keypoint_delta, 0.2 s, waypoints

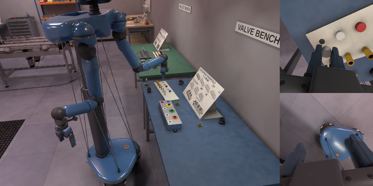R -480 845 830, 0 100 0, -88 0 48, 94. L 221 881 1754, 0 100 0, -37 0 -93, 21. Base. Camera 959, -2 52 86, 100 3 0

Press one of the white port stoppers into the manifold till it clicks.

R500500500 L498489465506500518491501480 B500500500
